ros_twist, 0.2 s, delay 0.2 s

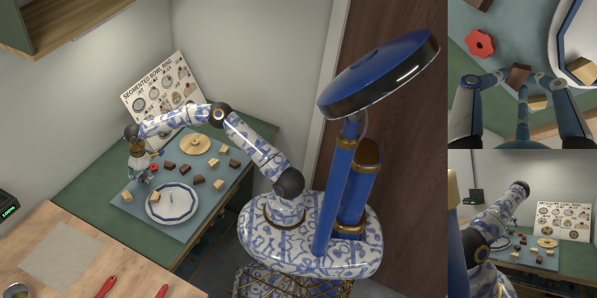R 632 -118 54, 0 0 -100, 0 100 0, 27, tips 0 -34 146, 13 8 145, -12 8 145. Base. Camera 161 1000 1380, 9 -70 -70, -99 -12 -1

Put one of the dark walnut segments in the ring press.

twist: {linear: {x: -0.066, y: 0.027, z: 0.032}, angular: {x: 0.00, y: 0.03, z: -1.97}}
gripper: {position: 0.011}
thumb: {thumb_x: 0.000, thumb_y: 0.000, thumb_z: 0.000}
index: {index_x: 0.000, index_y: 0.000, index_z: 0.000}
middle: {middle_x: 0.000, middle_y: 0.000, middle_z: 0.000}
cmd_vel: {linear: {x: 0.000, y: 0.000}, angular: {z: 0.00}}
